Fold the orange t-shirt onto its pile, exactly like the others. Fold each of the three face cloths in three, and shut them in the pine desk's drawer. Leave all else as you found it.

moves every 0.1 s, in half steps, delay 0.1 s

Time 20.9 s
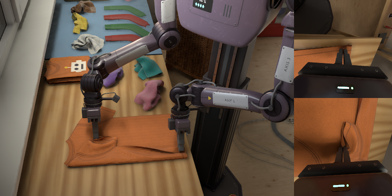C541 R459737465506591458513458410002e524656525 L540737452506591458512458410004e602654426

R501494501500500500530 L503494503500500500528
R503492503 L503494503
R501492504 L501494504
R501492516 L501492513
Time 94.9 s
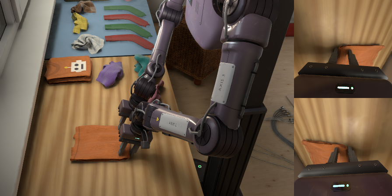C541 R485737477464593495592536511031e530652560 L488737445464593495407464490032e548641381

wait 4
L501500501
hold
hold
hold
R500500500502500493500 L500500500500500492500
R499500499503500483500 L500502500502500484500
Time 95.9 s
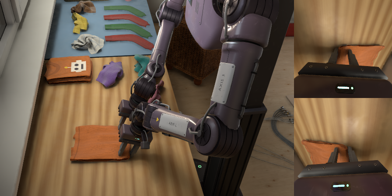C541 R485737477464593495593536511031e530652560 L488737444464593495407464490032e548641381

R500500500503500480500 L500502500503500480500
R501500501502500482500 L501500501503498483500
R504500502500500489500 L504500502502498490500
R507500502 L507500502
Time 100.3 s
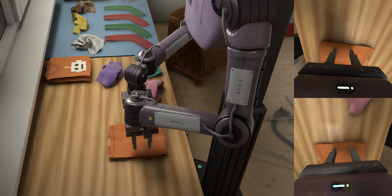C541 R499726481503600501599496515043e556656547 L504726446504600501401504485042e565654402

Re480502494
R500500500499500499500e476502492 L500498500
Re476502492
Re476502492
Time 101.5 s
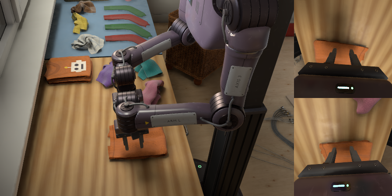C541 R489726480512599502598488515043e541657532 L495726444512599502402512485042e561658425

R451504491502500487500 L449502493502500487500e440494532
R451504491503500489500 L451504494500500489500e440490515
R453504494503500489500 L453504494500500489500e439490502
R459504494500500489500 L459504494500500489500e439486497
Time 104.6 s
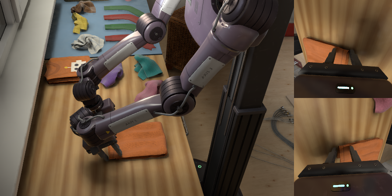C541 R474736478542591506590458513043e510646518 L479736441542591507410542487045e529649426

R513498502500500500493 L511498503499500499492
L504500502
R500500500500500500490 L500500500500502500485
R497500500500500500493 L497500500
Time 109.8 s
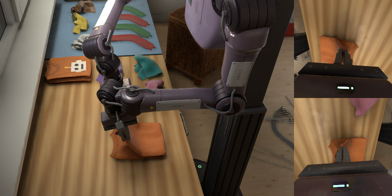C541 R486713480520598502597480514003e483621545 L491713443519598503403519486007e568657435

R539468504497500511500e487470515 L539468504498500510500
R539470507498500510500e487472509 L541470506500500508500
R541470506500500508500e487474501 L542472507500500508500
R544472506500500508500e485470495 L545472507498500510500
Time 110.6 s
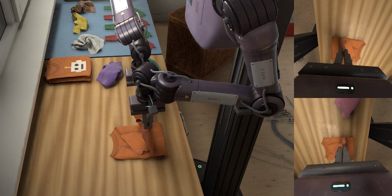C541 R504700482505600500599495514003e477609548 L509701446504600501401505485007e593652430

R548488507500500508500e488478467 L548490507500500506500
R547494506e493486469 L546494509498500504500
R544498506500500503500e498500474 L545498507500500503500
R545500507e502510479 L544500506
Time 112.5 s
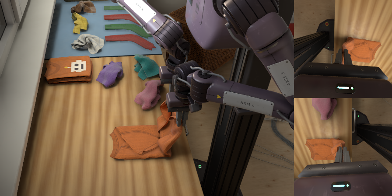C541 R532701486500600500599500514003e478614533 L537701450500600501401500485007e608637399

R490492501e490478498 L492492500
R477486499e483458497 L479484498
R472486499e486462505 L473484498
R472488496e490476512 L470488498
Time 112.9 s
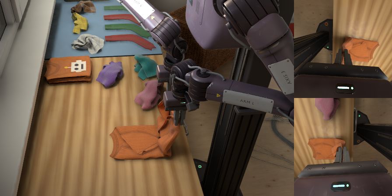C541 R529699486500600500599500514003e476609532 L534699449500600501401500485007e610638403

R469490496e494482517 L470490498
R468494498e495484518 L470492498497500500500
R469496496e495484518 L469496496
R468498495 L466498496
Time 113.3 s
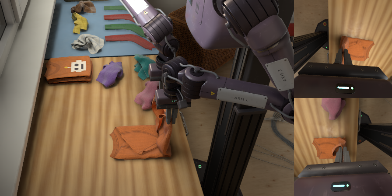C541 R521698485500600500599500514003e474604535 L527697449500600500401500485007e608642413

R465500495500500500500 L466498496500500500500
R463502496500500497500 L465502495500500497500
R461506496500500494500 L459506494500500494500
R455512496500500492500 L455512496500500492500
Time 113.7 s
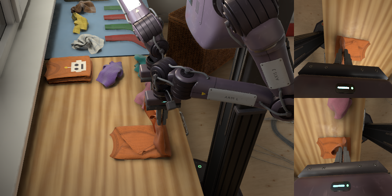C541 R512698483503600500599497514003e474601541 L517698447503600500401503485007e601648424

R451518494502500490500 L455518496502500490500
R451522494502500490500 L453522494502500490500
R455524493502500490500e504512510 L453524494500500492500
R458526493500500492500 L456526494500500492500
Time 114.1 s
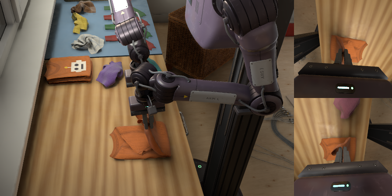C541 R501703482511599501598489514003e474602544 L506703446511599501402511486007e589653433

R461528496500500492500 L461528496502500490500
R463528496502500490500 L463526496502500490500
R469528496502500490500 L465526497500500492500
R472528496500500492500 L469528496500500492500
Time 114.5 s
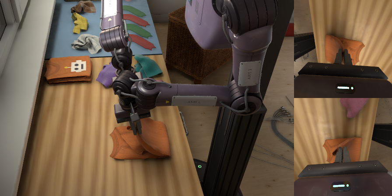C541 R493709481518598502597482514003e475604544 L498709445518598502403518486007e579655435

R475530496500500492500 L472530496502500493500
R476528498502500493500 L473528498502500493500
R487516498502500496500 L484516498
L496504498501500499500
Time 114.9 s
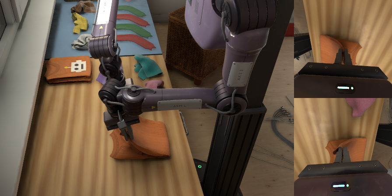C541 R487715481524597503596476514003e475607540 L492715445524597503404524486007e569657436

R504500502 L503498500500500500500
hold
R501498501
R500498500
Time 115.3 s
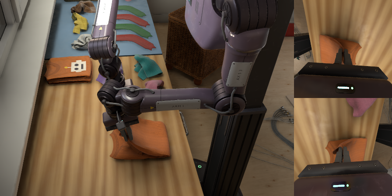C541 R488715481524597503596476514003e475607540 L492715445524597503404524486007e568657436

L500500500
hold
R501498499
hold
hold
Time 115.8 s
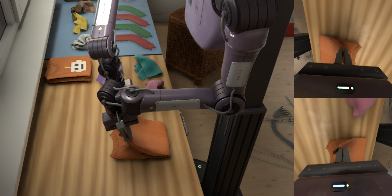C541 R487715480524597503596476514003e475607540 L492715444524597503404524486007e568657436

hold
R493514498502500493500 L490514498502500496500
R484530498503502489500 L480530497503500492500
R482534498503502489500 L479534498503500489500
R484532498502500490500 L482532498502500490500
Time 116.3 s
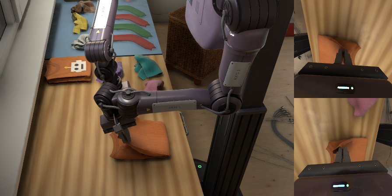C541 R485719480528596504595472513003e476609536 L490719444527596504405528486007e563657436

R489530500500500492500 L487530498500500492500
R493528498500500492500 L493528498500500492500
R496526498502500493500 L494526500502500493500
R494526500500500494500 L494526500502500496500
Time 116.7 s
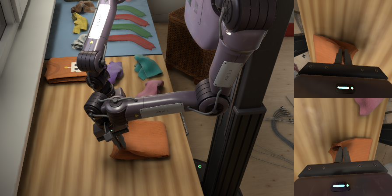C541 R482726480535593505592464513003e478614530 L486726444535594505407535487007e555656435

R496526501500500494500 L493526498500500494500
R496524501502500493500 L496524498502500493500
R499524501502500493500 L497522500500500494500
R500520500502500496500 L500520500500500494500
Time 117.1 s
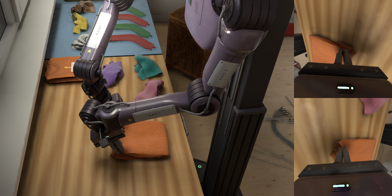C541 R480732480541591506590459513003e482619521 L484732444540591506410541487007e547655433

R503510500 L503512500
R501502501
hold
hold
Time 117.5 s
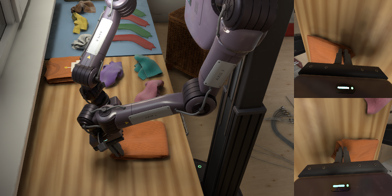C541 R480735479542591506590457512003e483620519 L484735443542590506410543487007e546655433

hold
hold
R504498502
hold
hold
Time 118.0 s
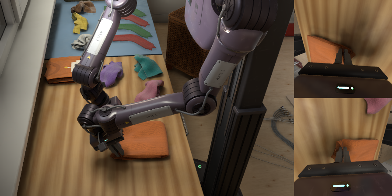C541 R481735480542591506590458512003e483620519 L484735444542591506410542487007e546655433

hold
R508470503499500501500 L506474500500500503500
R514444503498500504500e469458551 L511448500498500507500
R514436503498500507500e470456550 L514442503498500510500
R517442503500500508500 L514448503500500508500
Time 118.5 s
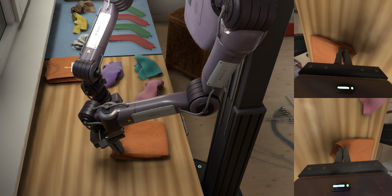C541 R482729480540591506591459513003e480616525 L485729443540592506409540487007e550656434

R514450500498500507500 L511454500498500507500
R509460497498500507500 L508462500498500507500
R506472497498500507500 L507474499500500506500
R507480496498500507500 L506484497500500506500e516502493
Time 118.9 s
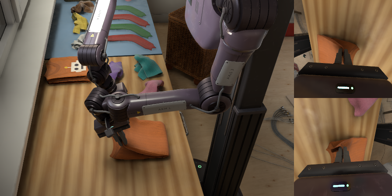C541 R484717480533594505593466513003e476609535 L488719444533594505407533486007e559656437

R509490492 L504492496
R508496485 L504498496500500503500
R506500478 L502498493
R506500475 L502498490
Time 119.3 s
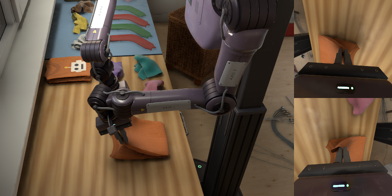C541 R485716478531595504594468513003e476608535 L488717443531595505406531486007e561657436

R508498476 L503500492
R506500483 L503500494
R503508492 L501506499500500497500
R499516499500500497500 L499512501500500494500
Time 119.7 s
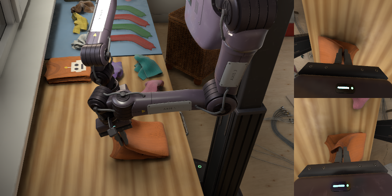C541 R486716472532595504594468513003e476610530 L488718441531595505406531486007e561657435

R493526501500500494500 L494522500500500494500
R490534498502500493500 L493530498500500494500
R490536498502500493500 L496530498500500494500
R493532498500500494500 L497526500502500496500
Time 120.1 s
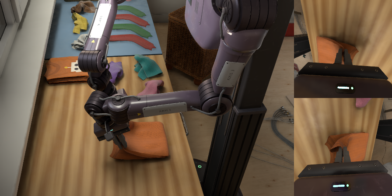C541 R485722472535593505593464513003e478613526 L487722441535594505407535487007e557657434

R496526501 L497522500502500496500
R497520503 L499520501
R497518506500500497500 L497518503500500497500
R497518508 L497516503
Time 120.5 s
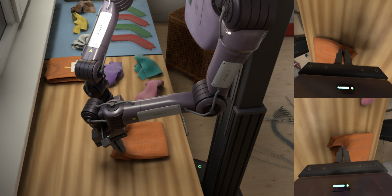C541 R483728472538593505592462513003e481616521 L486728441538592506409538487007e553656433

R495516510500500497500 L497514503
R497514511 L498514504500500497500
R500512514500500497500 L500514506
R498512516 L498512507501500499500
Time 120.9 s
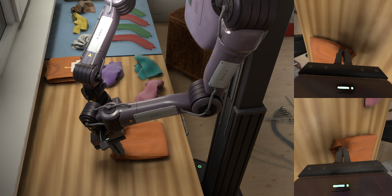C541 R482732474540591505591459513003e483619518 L485732442540591506410541487007e549655433

R497510517501500499500 L497510506501500499500
R499506517502500496500 L498508504500500497500
R502502511 L500504503
R503500506500500500500
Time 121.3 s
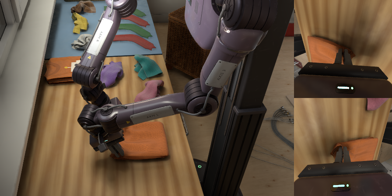C541 R481734477542590506590457513003e484620518 L484734443542591506410542487007e546655433

hold
hold
R501498501500500500510 L503498500500500500503
R501498501501500501517 L503498500500500500513
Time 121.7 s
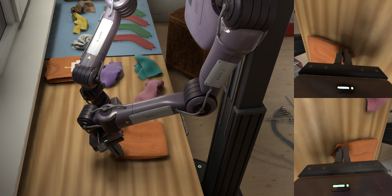C541 R481734478542590506590457513003e484620518 L484735443542591506410542487007e546655433

R503496500 L501496501
R503494500500498500518 L501494501499500501513
R500494503 L499494501
R496492501500500503505 L497494500500500503500
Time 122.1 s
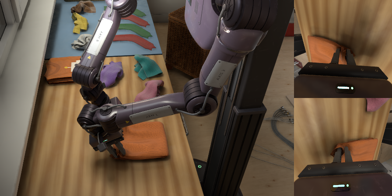C541 R481734478542591506590458513021e484620518 L484734443542591506410542487021e546655433

R492490500 L493490498
R490488498500500503500 L490488498500500503500
R487486498500500506500 L484486498500500506500
R486484500498500507500 L484486498500500508500
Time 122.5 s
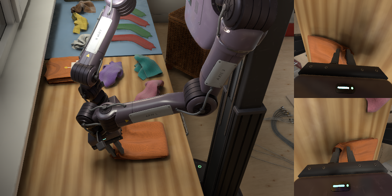C541 R478732477540592506591460513022e482618519 L482732442540592506409540487021e546655433

R486482500497500508500 L484482498498500510500
R489480500498500510500 L487480498498500510500
R494476500498500513500 L493476498497500511500
R500474500498500516500e482474531 L500474500498500513500
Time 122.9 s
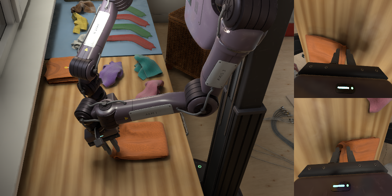C541 R475729477534594505593465514022e480616523 L478729442534594505407534487021e547655432

R500470500498500516500 L501472501498500516500
R501468501497500514500 L501470501498500516500
R501470501497500514500 L501472499497500514500
R503474500498500516500 L503474500497500514500
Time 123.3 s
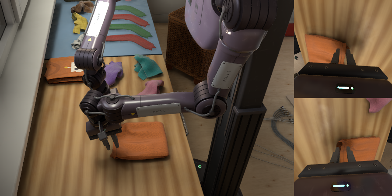C541 R475723477524597503596476514022e476610531 L478723442523597504404523486021e554657432

R510478502498500518500 L508478500498500518500
R518480502498500521500 L518480502498500521500
R531482504496500523500 L530482502496500523500
R535484505497500520500 L534484504498500521500
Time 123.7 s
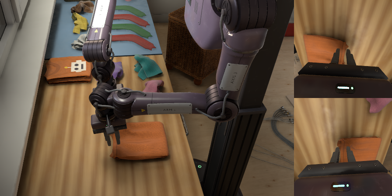C541 R476718477510600502598490514022e475607537 L480718442510600502402510486021e564657429

R523490504498500513500 L524490505498500513500
hold
hold
L499500499
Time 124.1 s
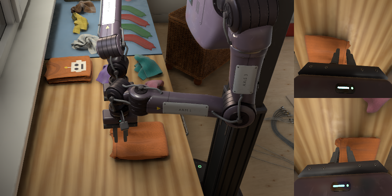C541 R481715478499600500599501514022e475606540 L485716443499600500401499486021e572657424

hold
hold
R506498500 L506498500
R504498502
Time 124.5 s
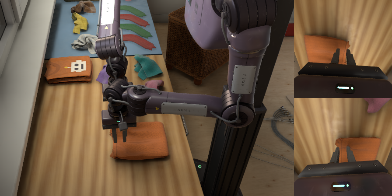C541 R481716478500600500599500514022e475606540 L484716443500600500401500486021e573657424

L503498500
hold
hold
R503498500
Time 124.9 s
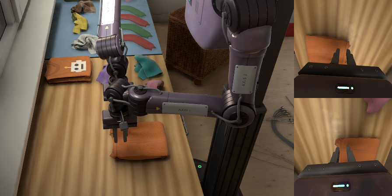C541 R481716478500600500599500515022e475606540 L485716443500600500401500486021e573657424

R510504499500500500518 L510504502500500500520
R521512499 L521514505
R528520501500500500537 L530520505500500500538
R530522500 L530522505
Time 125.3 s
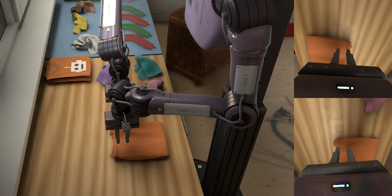C541 R484718478500600500599500514022e475607539 L487718443500600500401500486021e574657424

R525522501500500500540 L525522506500500500540
R523522501500500500535 L521524505500500500540
R517524501499500501539 L517524503500500500540
R513524499 L514524503500500500540
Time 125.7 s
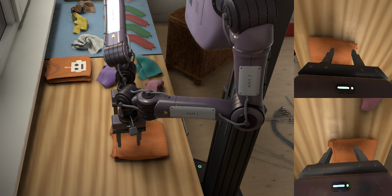C541 R489723477500600500599500514078e477611538 L492723444500600500401500486064e578656421

R510524502e505510490 L510524502
R507524502 L507524502
R506524500 L504524502
R504526502 L503526500
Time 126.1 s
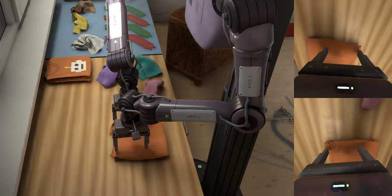C541 R490728477500600500599500514096e478614537 L494729445500600500401500486096e578656418

R503526503 L503526500
R503526500 L503526500
R503520500 L501520501
L501508501
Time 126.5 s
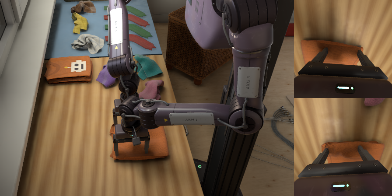C541 R491734478500600500599500514096e480618535 L494735444500600500401500486096e577656417

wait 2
R501500501
hold
R499502501 L499500501
hold
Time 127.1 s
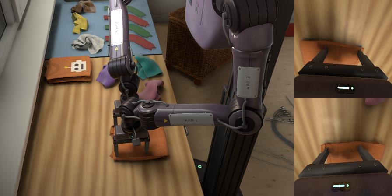C541 R491735478500600500599500514096e480618535 L494735445500600500401500486096e576656417

hold
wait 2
R503502500 L501500501
hold
R501504501 L500502500
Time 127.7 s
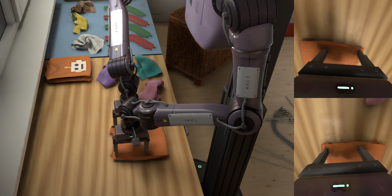C541 R491736477500600500599500514096e480619535 L494735445500600500401500486096e576656417

hold
R501504501 L501500501
L501500501
R501502501 L501502501
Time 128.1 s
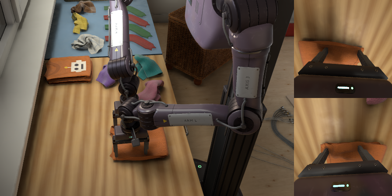C541 R491736477500600500599500514096e481619535 L494736445500600500401500486096e576656417

hold
R500502500
hold
R501502501 L503500500
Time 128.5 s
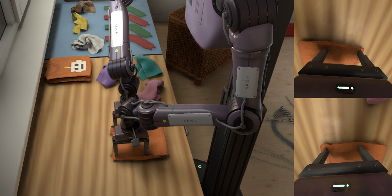C541 R491737477500600500599500514096e481619534 L494736445500600500401500486096e575656417

hold
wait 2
R504500502 L504500502
R511502503 L513500502
R521502505 L523500504
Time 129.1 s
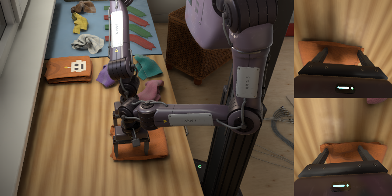C541 R491737477500600500599500514095e481619534 L494736445500600500401500486096e576656417

R527502505 L527502505
R531504507 L530502505
R535504505 L532500505
R537502507 L535502505
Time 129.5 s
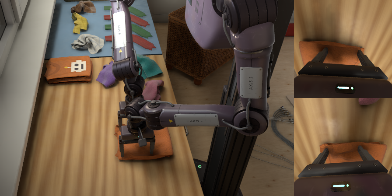C541 R496737478500600500599500514095e481620535 L500736446500600500401500486096e579655415

R539504507 L538502505
R541504508 L539502507
R544502508 L541502506
R545504507 L542502507
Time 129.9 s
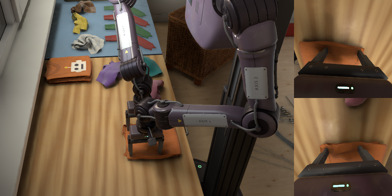C541 R504737479500600500599500514095e483622536 L508737447500600500401500486096e585653411

R545504507 L541502506
R544504508 L541502506
R542504510 L541502506
R541504508 L541502506
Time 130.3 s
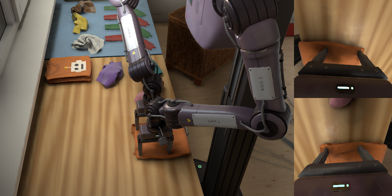C541 R513737481500600500599500515095e484625537 L517737448500600500401500486096e590651407

R539504507 L538502505501500501500
R537504507 L535502505
R534504507 L532502505
R531504507 L528502504
